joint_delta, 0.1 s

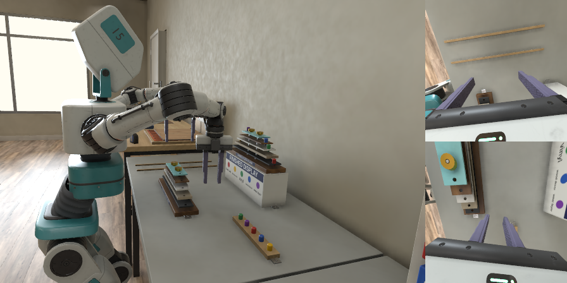R joints 129 50 -124 109 -68 80 -24, 427 -254 129, 0 1 -100, 96 -28 -1, 40. L joints 114 50 -99 96 -74 98 -50, 469 269 179, 0 0 -100, 100 -9 0, 128. Torso joints 303. Base. Camera -3 -1174 477, 41 89 -20, 91 -41 4

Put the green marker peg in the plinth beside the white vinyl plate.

R466530495438467511382500 L499500499500499499500500 B500500500
